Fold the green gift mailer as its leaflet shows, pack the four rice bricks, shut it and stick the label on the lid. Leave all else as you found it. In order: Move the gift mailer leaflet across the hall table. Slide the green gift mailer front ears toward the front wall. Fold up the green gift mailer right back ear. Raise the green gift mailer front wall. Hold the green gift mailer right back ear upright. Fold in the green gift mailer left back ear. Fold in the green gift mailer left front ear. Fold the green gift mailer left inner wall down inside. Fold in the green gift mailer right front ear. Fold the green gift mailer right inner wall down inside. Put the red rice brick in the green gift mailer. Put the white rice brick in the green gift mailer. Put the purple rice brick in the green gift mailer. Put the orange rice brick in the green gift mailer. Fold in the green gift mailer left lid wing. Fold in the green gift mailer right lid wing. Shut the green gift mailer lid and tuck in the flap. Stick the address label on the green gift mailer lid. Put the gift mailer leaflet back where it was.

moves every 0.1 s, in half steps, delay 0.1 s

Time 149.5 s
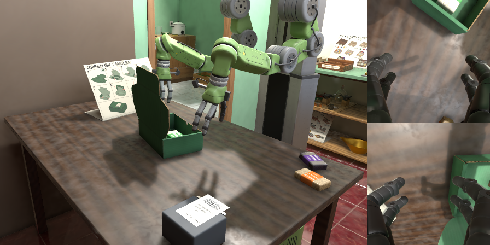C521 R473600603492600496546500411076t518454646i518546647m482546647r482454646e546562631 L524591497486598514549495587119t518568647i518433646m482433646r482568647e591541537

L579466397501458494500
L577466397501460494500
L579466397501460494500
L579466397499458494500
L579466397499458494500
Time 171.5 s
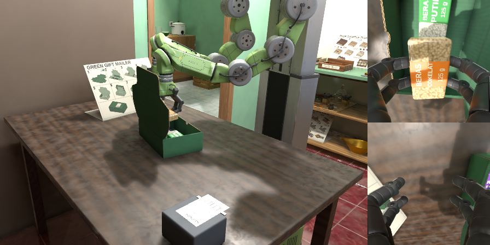C521 R466600614492600496546500411076t518454646i518546647m482546647r482454646e543562633 L481608562502600499413501451051t519534641i518467632m482467634r482535635e556558554

L500566502
L502552496
L502534496
L502516496
hold
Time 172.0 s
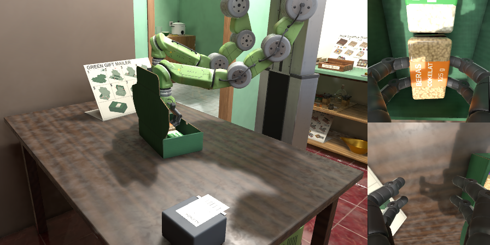C521 R466600614492600496546500411076t518454646i518546647m482546647r482454646e543562633 L480624564501600500411501455051t519534641i518467632m482467634r482535635e557561555

hold
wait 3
L502498498
L504500496
hold
hold
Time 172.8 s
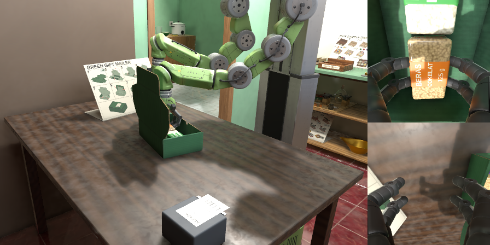C521 R466600614492600496546500411076t518454646i518546647m482546647r482454646e543562633 L480624563500600500411500454051t519534641i518467632m482467634r482535635e557561554

Li500525490r500473488
Lt500489496i500513496m500511498r500486495
Lt500500501i500501500m500500501r500500501
Lt500501502i500500502m500499502r500501502
Lt500502503i500499503m500499503r500501503
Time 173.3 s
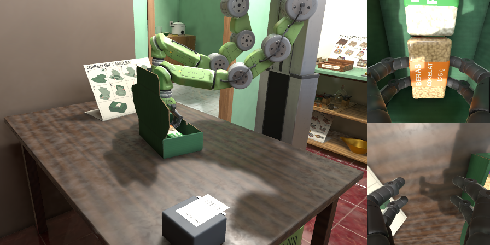C521 R466600614492600496546500411076t518454646i518546647m482546647r482454646e543562633 L481624563500600500411500454054t519535641i518466632m482466635r482536635e557561554

Lt500502503i500499504m500499504r500501504
Lt500503504i500498505m500498505r500502505
Lt500507506i500494512m500491510r500508509
Lt500507503i500490510m500491508r500508507
Lm500493505
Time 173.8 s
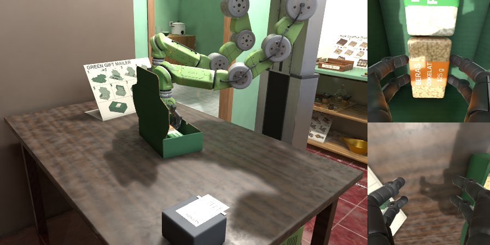C521 R466600614492600496546500411076t518454646i518546647m482546647r482454646e543562633 L481624563500600500411500454070t519543648i518457645m482456646r482544645e557561554

Lt500502499
Lt500501499
Lt500501499
hold
hold
R493490489500492500500
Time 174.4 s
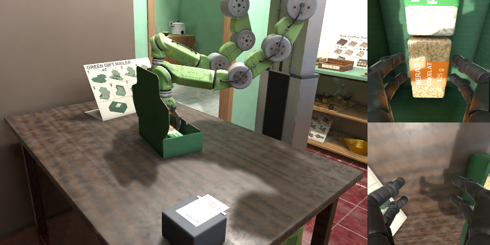C521 R466600614492600496546500411076t518454646i518546647m482546647r482454646e543562633 L481624563500600500411500454076t519546647i518453647m482454647r482546647e557561554

R477478472502480500500
R457462451502466498500
R440450436502454498500
R433440425502444498500e412442459 L500482498e498500498
R436432415502436498500e416426453 L502458500e498496500
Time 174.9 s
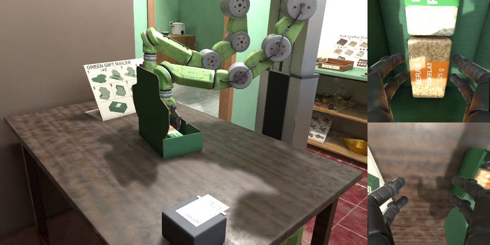C521 R456592604495600496568500427076t518454646i518546647m482546647r482454646e532557628 L481624563500600500411500454076t519546647i518453647m482454647r482546647e557561554

R455426409504434498500e453454471 L504432496e498488498
R476420403502432500500 L509414491502500500500
R498420399504434498500 L522420466506500503500
R516420399504436498500 L539440434510500503500
R530422401502436498500 L556464405514500503500
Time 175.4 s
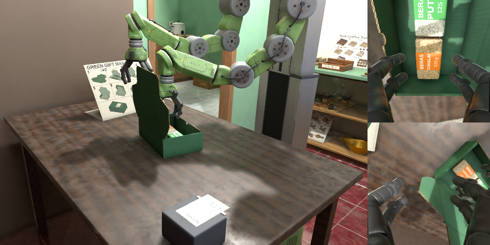C521 R449573580499600498597500476076t518454646i518546647m482546647r482454646e514540615 L483607559498600502411499455076t519546647i518453647m482454647r482546647e559560553

R536420401502436498500 L563474392518498506500
R536422403502438498500 L566482388518498506500
R535426407502440498500 L566484388518500506500
R530436421500448498500 L566484388518500506500
R525448436500458498500 L565484390518500506500
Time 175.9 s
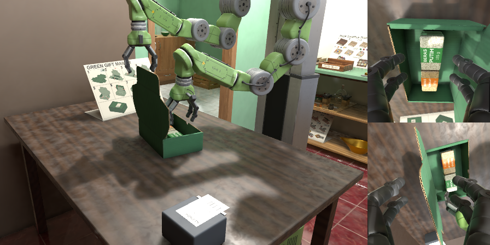C521 R457554555502600501595498531076t518454646i518546647m482546647r482454646e513520601 L498601532492598517411501454076t519546647i518453647m482454647r482546647e573564542

R516466461500474500500 L561484390516500506500
R508484485 L559484389516500506500
L535484389517500508500
L503484390519500508500
R500498502e502480502 L459486403517500508500
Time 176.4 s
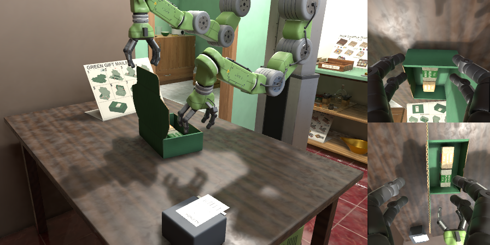C521 R460549548502600501589498546076t518454646i518546647m482546647r482454646e513512595 L510597504485593532411502454076t519546647i518453647m482454647r482546647e580561531

L423490428514500505500
L410494453510498505500
L423492470508498505500
L451494487
L478494498
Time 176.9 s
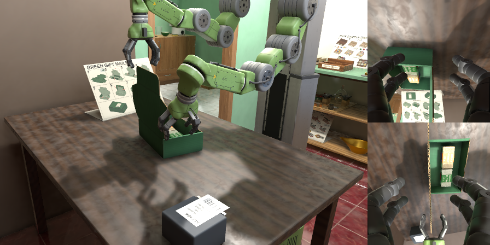C521 R459549548502600501589498545076t518454646i518546647m482546647r482454646e514510596 L493595489482588544411504455076t519546647i518453647m482454647r482546647e564552513

hold
hold
hold
hold
hold
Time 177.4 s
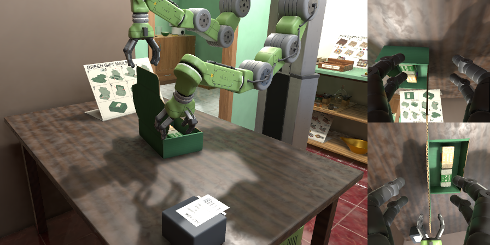C521 R460549548502600501589498545076t518454646i518546647m482546647r482454646e514510596 L492595489481588543411503454076t519546647i518453647m482454647r482546647e562551512

R499500506 L499498506
hold
hold
hold
hold
R504514502500500498500t500506495i500494496m500495496r500506495 L492498523t500495496i500506496m500505496r500494496
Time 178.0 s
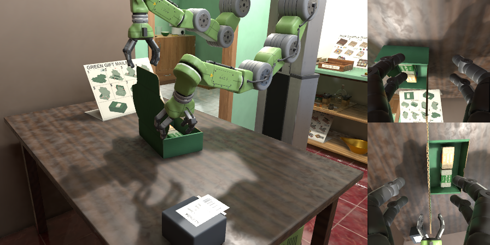C521 R459549548502600501589498545076t518454646i518546647m482546647r482454646e514510596 L491595489481588543411503454076t519546647i518453647m482454647r482546647e562551512

R504532502t500510490i500489488m500490488r500511488 L482498542t500491490i500511488m500511488r500489488
R506544505500500498500t500513486i500487485m500488485r500513485 L476498556t500488486i500513485m500512485r500487485
R506544505500500498500t500511489i500489488m500489488r500511489 L476498556t500488488i500511488m500511488r500489488
R506544505t500508494i500489494m500489494r500511495 L476498556500500502500t500491493i500511494m500510494r500490494
R504538502502500498500i500490498m500489498r500510498e498520500 L479498550i500511498m500510498r500490498
